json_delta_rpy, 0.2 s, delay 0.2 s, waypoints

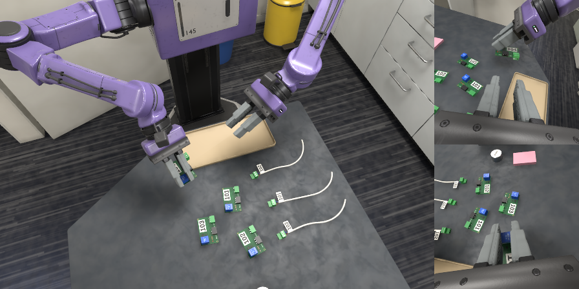R 566 -234 113, 67 15 -73, 22 -97 0, 18. L 505 -74 156, 16 -85 -50, -99 -16 -3, 26. Camera 901 -264 795, -49 17 -85, 37 93 -2

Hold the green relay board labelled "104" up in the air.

{"right": {"position": {"x": 0.0, "y": -0.2, "z": -0.2}, "rotation": {"roll": 0.1, "pitch": 0.0, "yaw": -0.2}, "grip": 0.00}, "left": {"position": {"x": -7.9, "y": -82.6, "z": -27.1}, "rotation": {"roll": 6.6, "pitch": 2.7, "yaw": 3.3}}}
